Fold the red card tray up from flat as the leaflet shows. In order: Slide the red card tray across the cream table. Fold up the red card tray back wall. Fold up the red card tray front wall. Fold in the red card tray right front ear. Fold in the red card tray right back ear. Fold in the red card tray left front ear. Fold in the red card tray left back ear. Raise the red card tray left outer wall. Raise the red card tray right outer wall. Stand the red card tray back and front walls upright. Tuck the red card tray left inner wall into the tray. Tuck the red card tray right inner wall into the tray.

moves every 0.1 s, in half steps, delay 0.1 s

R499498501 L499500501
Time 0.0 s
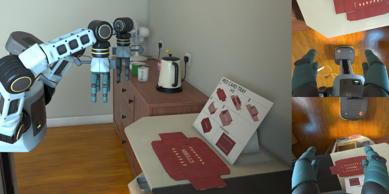C518 R463584514500600500497500600112t519434631i519566631m481566631r481434631e402559479 L478586593500600500503500400111t519566631i519434631m481434631r481566631e414560625

R499496501 L497496500
R497488500e501490501 L496488502e501492499
R497478500e500478500 L496478502e501478501
R496464502e501464499 L497464503e501464501
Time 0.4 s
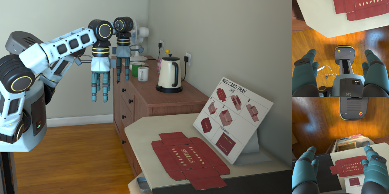C518 R463582514500600500497500600112t519434631i519566631m481566631r481434631e402557479 L478584593500600501503501400111t519566631i519434631m481434631r481566631e414559625

R497454503e503454500 L499454501e504456498
R499444501e504448504 L499442501e505452494
R499436501e505446507 L497436500e505452491
R497436500e503448506 L497438500e505452491
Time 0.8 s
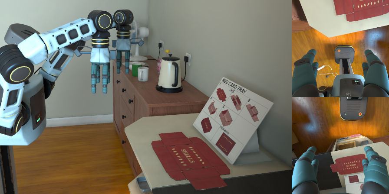C518 R463573514500600500497500600112t519434631i519566631m481566631r481434631e402548480 L478575593500600500503500400111t519566631i519434631m481434631r481566631e415551624

R496442502e503448503 L497444500e504452496
R499446501e501448501 L499448501e504450498
R499448501e501448501 L497448503e503448500
R499446501e503448503 L497446503e503450500
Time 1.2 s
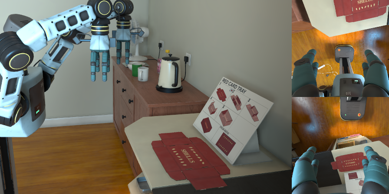C518 R463563514500600500497500600112t519434631i519566631m481566631r481434631e402539480 L478565593500600500503500400111t519566631i519434631m481434631r481566631e415542624

R496450502e501450501 L496448502e503450500
R496448502e501450501 L497448500e503452497
R497450500e503450500 L497452500e501450499
R499448501e504450501 L499450501e501450499
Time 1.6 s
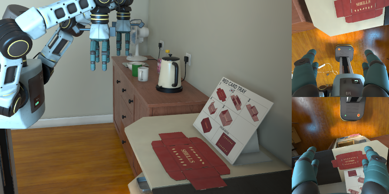C518 R463554514500600500497500600112t519434631i519566631m481566631r481434631e402530480 L478556593500600500503500400111t519566631i519434631m481434631r481566631e415533624

R499448501e504450501 L497448503e503450500
R497448503e501448501 L497448503e503450500
R496448502e501448501 L496448502e503450500
R496448502e501448501 L497448500e503450500
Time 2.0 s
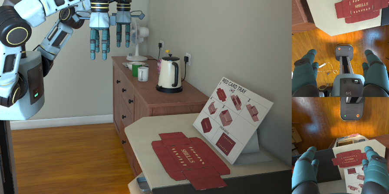C518 R463545514500600500497500600112t519434631i519566631m481566631r481434631e402521480 L478547593500600501503501400111t519566631i519434631m481434631r481566631e415523624

R497448500e503448500 L497448500e503450500
R499448501e503448500 L499448501e503450500
R499446501e503448503 L497448503e501448499
R499448501e501448501 L497448503e501450499
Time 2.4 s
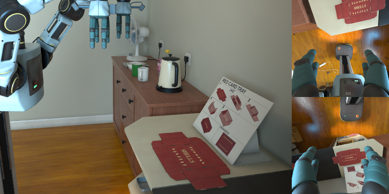C518 R463535514500600500497500600112t519434631i519566631m481566631r481434631e402512480 L478538593500600500503501400111t519566631i519434631m481434631r481566631e415514624

R496454502e501450499 L496456502e500448503
R496466502e501458496 L496466502e499454507
R496480502e501474496 L497480500e499470504
hold
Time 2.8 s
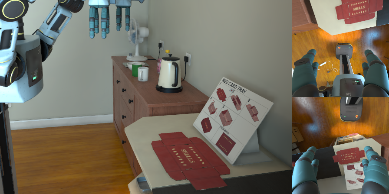C518 R463529514500600500497500600112t519434631i519566631m481566631r481434631e402504479 L478531593500600500503501400111t519566631i519434631m481434631r481566631e414506625

hold
hold
hold
hold
B502498502
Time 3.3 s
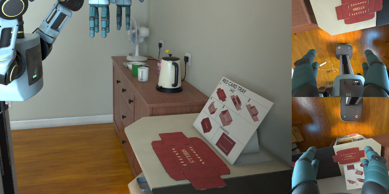C518 R463529514500600500497500600112t519434631i519566631m481566631r481434631e402504479 L478531593500600500503500400111t519566631i519434631m481434631r481566631e414505625

B509490508
B519480516
B528469523
R511504488 B536462529
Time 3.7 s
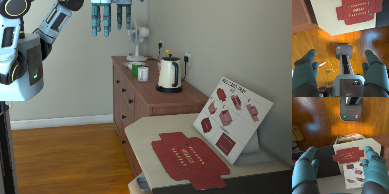C518 R468528514500600500494501600112t519434631i519566631m481566631r481434631e413504474 L481531593500600500506500400111t519566631i519434631m481434631r481566631e419506620

B541456534
B543454536
L496498504 B543455535
B540459533
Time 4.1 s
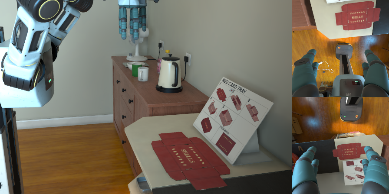C518 R493529505500600500484500599112t519434631i519566631m481566631r481434631e440504462 L497532585499600501516501401111t519566631i519434631m481434631r481566631e432505608

B534464529
B526472522
B517482514
B507492506
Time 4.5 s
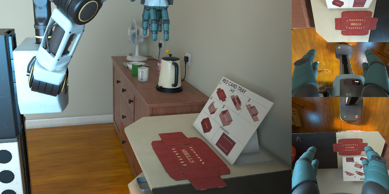C518 R511529502499600500477500597112t519434631i519566631m481566631r481434631e459503456 L510531583499600501523501403111t519566631i519434631m481434631r481566631e440505602

hold
hold
hold
hold
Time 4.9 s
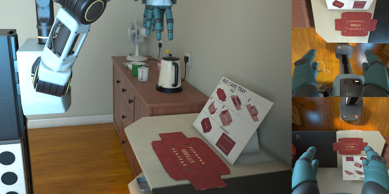C518 R510528503500600500476500597112t519434631i519566631m481566631r481434631e459504455 L508531583500600500524500403111t519566631i519434631m481434631r481566631e441505601

hold
hold
hold
hold
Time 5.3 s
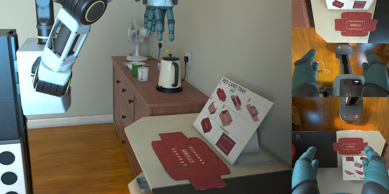C518 R512529503500600500476500597112t519434631i519566631m481566631r481434631e459504455 L510531583499600501524501403111t519566631i519434631m481434631r481566631e441505601

hold
hold
hold
R503538511501482499500t500506500i500494500m500494500r500506500e523522481 L511542491501500496500e501504523
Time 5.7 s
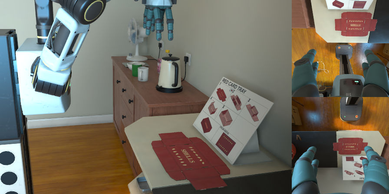C518 R511529503500600500476500597112t519434631i519566631m481566631r481434631e459504455 L509531583500600500524500403111t519566631i519434631m481434631r481566631e441505601

R505574521503466497500t500512500i500488500m500488500r500512500e544542461 L520584481502500491500e506512544
R510602528506452497500t500512500e549552455 L530616473502500486500e512522555
R513608531506450497500t500511500i500489500m500489500r500511500 L534622469502500486500e517524543
R513608531506448497500t500511500i500489500m500489500r500511500 L534622469501500484500e518522525
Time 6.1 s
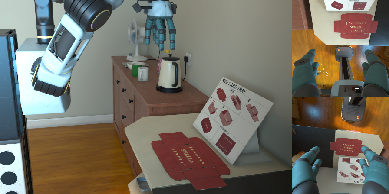C518 R513541506501600502457499590093t519446631i519555631m481555631r481445632e466511449 L514546580505600502524501403111t519566631i519434631m481434631r481566631e442508608

R510608531507450495500t500511500i500489500m500489500r500511500 L531622469504500484500e522520512
R508608529507450495500t500502500i500499500m500499500r500501500 L530622470502500483500e529530513
R508608529508450497500t500507500i500488500m500488500r500512500 L531622469504500484500e536534508
R510608531506448497500t500503500i500497500m500497500r500503500 L533622470501500484500e538536497
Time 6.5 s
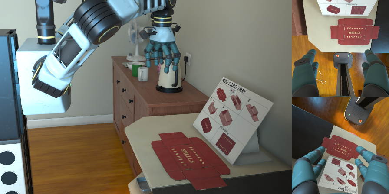C518 R515561512502600505432497573075t519455632i519546632m481546632r481454632e472517446 L520567574513599504524501403111t519566631i519434631m481434631r481566631e447513610

R511608532506448497500 L535624470502500486500e539534484
R513608531506450497500t500506499i500491499m500491499r500509499 L534624472502500486500e542542484
R511608529507450495500t500516497i500476496m500476496r500524496 L533624470504500484500e547550484
R511608529507450495500t500499500i500500499m500500499r500500499 L533624470502500483500e547554481
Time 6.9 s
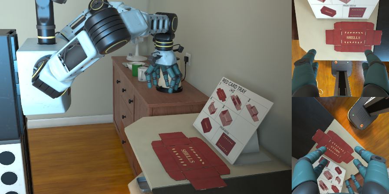C518 R518581517501600509412496548060t519462631i519538631m481538631r481462631e478524447 L527589569521598506524501403111t519566631i519434631m481434631r481566631e454519608

R511608529507450495500i500507500m500507500r500493500 L533624470502500483500e549564479
R513608531507450495500 L533624470501500484500e549574479
R513608531507450495500 L533624470502500486500e550588478
R513608531506450497500 L533624470504500484500e547596475
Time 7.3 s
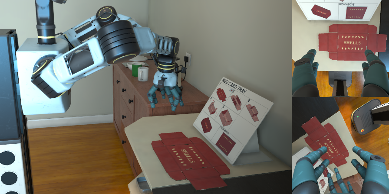C518 R520600522499599513402497518063t519460631i519539631m481539631r481461631e485531450 L533611563529595508524500403111t519566631i519434631m481434631r481566631e463532604

R513608531506450497500 L534624472504500484500e541602473
R513610531505450494500 L534624472502500483500e535606467
R513604528505452494500 L533616473504500484500e525608466
R507572520504466496500 L520582481e514580475
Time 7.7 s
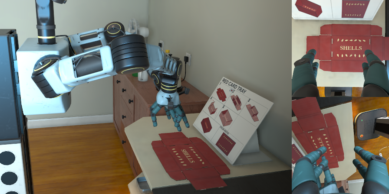C518 R523619528496599516401498487065t519459631i519540631m481540631r481460631e491541456 L540633558537592509524500403111t519566631i519434631m481434631r481566631e469550599

R502534510 L508540491501500493500e505544491
hold
hold
hold
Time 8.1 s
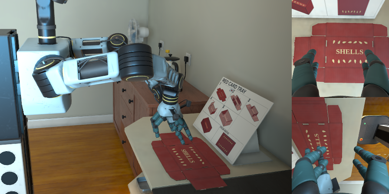C518 R524626530496598517403500476065t519459631i519540631m481540631r481460631e493543457 L542640556541591510524500403111t519566631i519434631m481434631r481566631e470555598

hold
hold
L497500503
L497498503
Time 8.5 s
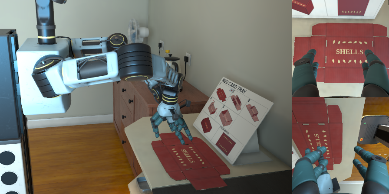C518 R524626530496598517403500477065t519459631i519540631m481540631r481460631e493543458 L542641556541591510524500403111t519566631i519434631m481434631r481566631e470555598

hold
L497498503
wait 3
L496532504497500506500
L493564507498500511500
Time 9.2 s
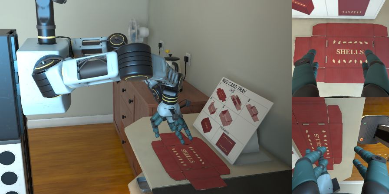C518 R524626530496598517403500477065t519459631i519540631m481540631r481460631e493543457 L542642557540591510524500403111t519566631i519434631m481434631r481566631e470556598

R499500501 L492582509496500513500
L492574509498502511500e498568493
L493554505e496558499
L494538503e497542494
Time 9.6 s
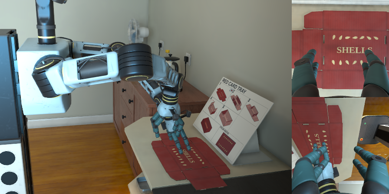C518 R524626530496598517403500477065t519459631i519540631m481540631r481460631e493543458 L541655558533594508523500403111t519566631i519434631m481434631r481566631e470567597

L496528502
L497524503
L497516503
hold
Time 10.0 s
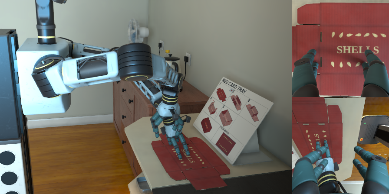C518 R524626530496598517403500477065t519459631i519540631m481540631r481460631e493543458 L541659558533594508523500403111t519566631i519434631m481433631r481567631e470570596

hold
hold
R502504507499500501500 L492510503
R503510514499500504500 L482510508
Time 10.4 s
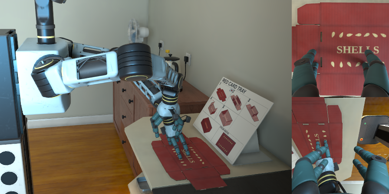C518 R524626530496598517403500477065t519459631i519540631m481540631r481460631e493543458 L541659558533594508523500403111t519566631i519434631m481433631r481567631e470570596

R505514521499500507500 L453512516497500506500r500499501
R504516522499500507500 L420512525495500514500m500501501
R504516522497500506500 L398512531495500520500m500502501r500496502
R504514522499500504500 L391512533494500522500
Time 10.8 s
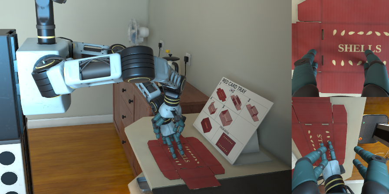C518 R525629533491598516403495477065t519459631i519540631m481540631r481460631e495546463 L530659561527596507523501403111t519566631i519434631m481431630r481570630e470566604

R504514522499500504500 L391512533494500522500m500504502r500494502
R504514520499500507500 L391512533494500524500m500505502r500493502
R504516520499500507500 L391512533494500524500r500493502
R504516520499500507500 L392512532494500524500m500506502r500492503
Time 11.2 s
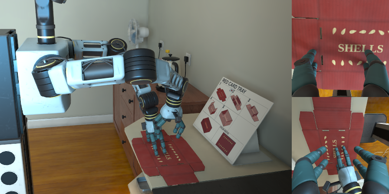C518 R526632537487598515403491477065t519459631i519540631m481540631r481460631e497549468 L512660566515599504523500403111t519566631i519434631m481431630r481569630e467562615

R505516521499500504500 L402510530495500520500m500507502
R505514521497500506500 L413510526495500517500m500508503r500491503
R504516520497500506500 L426510522496500516500r500490504
R504516520499500507500 L440510518m500508503
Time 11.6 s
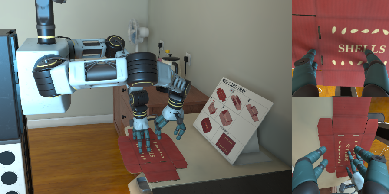C518 R527635540483598514404487477065t519459631i519540631m481540631r481460631e498552473 L497661570504600501523500403111t519566631i519434631m481432630r481568630e463560623

R504516520499500504500 L457510512501500499500m500508503r500490504e488512525
R504516520499502504500 L472508507505500483500m500508503e490516523
R504516522499500504500 L482508502506498473500r500490504
R504514522499500507500 L487508502507498469500m500508503r500489504
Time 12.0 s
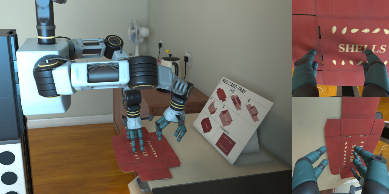C518 R528638544480597513404483477065t519459631i519540631m481540631r481460631e498556478 L492660572511599503523500403111t519567631i519434631m481433630r481568630e461561627

R505514521499500507500 L489508500506500473500t500499501m500509504r500488504
R504514520e498518526 L490508502505500480500e497518506
R502510513500500503500 L493510502502500489500t499498501r500488504e496520507
R500506506499500501500 L494510503t499498500r500488504e496516507
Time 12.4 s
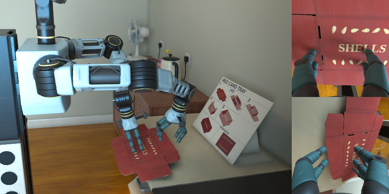C518 R528640547476596512405480477065t519459631i519540631m481540631r481460631e498559483 L491660571524597506523500403111t519567631i519434631m481433631r481567631e461562628

R499502501 L494510503500498497500e500508500
Lm500510503r500488504
hold
hold
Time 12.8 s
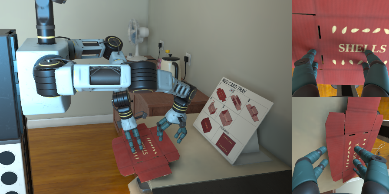C518 R528641547476596512405479477065t519459631i519540631m481540631r481460631e498560484 L491660571525597506523500403111t518566631i519434631m481433631r481567631e461562628

hold
Lr500488504
Lm500510503
Lt500499501
R496498502
Lm500510504r500487504
hold
Lm500511504
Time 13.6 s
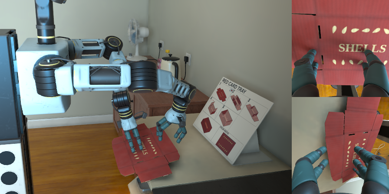C518 R528641547476596512405479477065t519459631i519540631m481540631r481460631e498560484 L491660571525597506523500403111t518566631i519434631m481433631r481566631e461562628

R500500500
R501508499
R506524497500502500500 Lt501499500
R508538494500502503500
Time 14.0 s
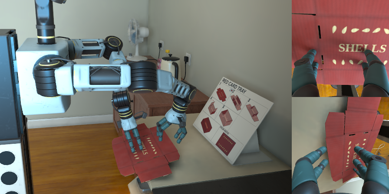C518 R529642547476596512405479477065t519459631i519540631m481540631r481460631e498561484 L491660571525597506523500403111t519566631i519434631m481433631r481566631e461562628

R511546491500504503500 Lr500488504
R508554491
R503566494499502501500
R493560499497500503500
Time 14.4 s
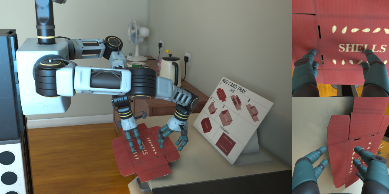C518 R530652545474596512405477479065t519459631i519540631m481540631r481460631e498568486 L491660571525597506523500403111t519566631i519434631m481434631r481566631e461562628

R483540498
R474514495 Lt499499500
R471502493 Lt499499500m500512503
R474498495 L497514503499498507500t499499501
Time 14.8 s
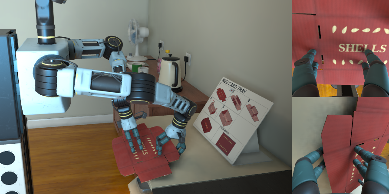C518 R527657545473596511405476479065t519459631i519540631m481540631r481460631e498570486 L491660571525597506523500403111t518566631i519434631m481434631r481566631e461562628

R483496498 L500518503498498520500
R492492500 L502520504497498530500t500498501
R496488502501498501500 L502520504496496534500r500488504
R493480502501498499500 L500520503496496531500m500508503
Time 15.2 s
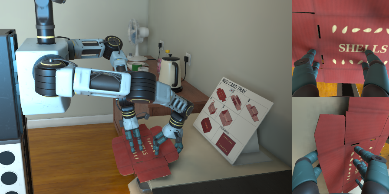C518 R525656544473596511405476479066t519458631i519540631m481540631r481456631e498569484 L491660571512599504523501403111t518567631i519433631m481438632r481565632e461562628

R484470499503498494500r500504500e505464480 L499520501497496527500m500506503
R473464497501498490500 L499522501499496518500t500497502i500501501m500503502r500493503
R463464493502498489500r500505500 L497522503t501497502m500501501r500495502
R456470492502498489500r500506500 Li500502501m500501500r500497501
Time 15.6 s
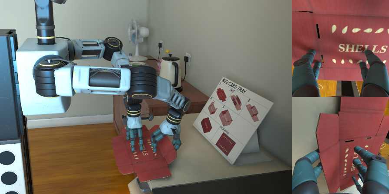C518 R521651544477597512404480478066t519458631i519540631m481540631r481456631e498561479 L492660571502600500523500403111t518567631i519432631m481440633r481560634e461563628

R453478489504498490500 Lt501497501m500499500r500498500
R450486489504498490500t500501499r500507500 Li500503501r500499500
R449494488502498491500t500502499 Lm500498499r500500499
R446502488502500491500 Lm500497499r500501499
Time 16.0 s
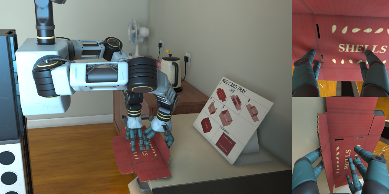C518 R513648542484598514404487477068t519456631i519540631m481540631r481456631e498555473 L492660571502600501523500403111t518567631i519433631m481439633r481561633e461563628

R449510488502500491500t500504500i500495500m500495500r500506500 Lm500496498r500502499
R456516489501500493500t500508500i500490499m500490499r500510500e498498482 Lt502496501i500504501m500496498r500503499
R461520492501500493500r500508500e499508483 Li500504502m500495498r500504499
R473518494500500494500i500494500m500494500r500506500e501514490 Lm500494498r500504499
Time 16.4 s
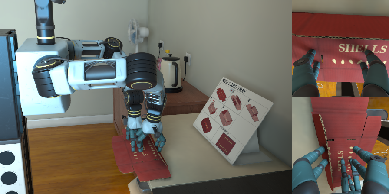C518 R505650540489598515403493477060t519457630i519533630m481533630r481461631e497553470 L492660571501600501523500403111t519566631i519433631m481438632r481562632e461563628

R484512496t500504500i500500501m500500501r500501500e501510496 Lm500493498r500505499
R491508498t500503501i500503501m500503501r500498500e500504500 L496520502503496503500t501497502r500505499
Rt500503501i500504500m500504500r500497500 Lm500494498r500506499
Rt500503501i500504500m500504500r500498500 Lr500506498
